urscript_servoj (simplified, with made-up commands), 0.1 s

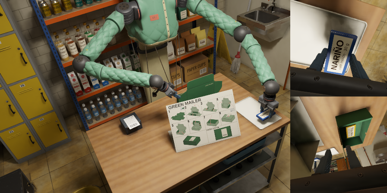R joints 68 55 -87 109 103 -52 -47, 707 -157 1015, -3 63 -78, -100 1 5, 37. L joints 64 28 -73 50 70 -77 -62, 998 322 858, 0 0 -100, 99 12 0, 55. Torso joints 853. Base. Camera 1893 -669 2058, -76 19 -62, 35 92 -15
right: servoj([1.1946, 0.9603, -1.5134, 1.8941, 1.7941, -0.9033, -0.8121])
right: rq_move(170)
left: servoj([1.1132, 0.4863, -1.2824, 0.8737, 1.2134, -1.3482, -1.0811])
left: rq_move(128)
set_torso([0.853])
set_base([0.000, 0.000, 0.0000])

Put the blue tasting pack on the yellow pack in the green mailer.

right: servoj([1.1940, 0.9603, -1.5138, 1.8944, 1.7930, -0.9023, -0.8120])
left: servoj([1.1275, 0.5612, -1.2732, 1.0373, 1.2168, -1.4094, -1.0173])
left: rq_move(134)
set_torso([0.854])
set_base([0.000, 0.000, 0.0002])
